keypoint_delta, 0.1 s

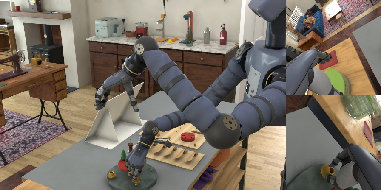R -57 860 1289, -19 98 10, -46 0 -89, 7, tips 17 30 124, 17 58 126, 6 45 63, -10 43 56, -22 42 51. L -89 409 1011, 0 100 0, 94 0 -35, 96, tips 15 12 123, 21 -106 124, 4 -106 125, -13 -107 122, -28 -104 102. Base. Camera 930, -1 35 94, 100 3 0

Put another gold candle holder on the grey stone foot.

R501503501494501491501500504t501515495i501486495m500500500r500500500l500500500 L500500500 B500500500
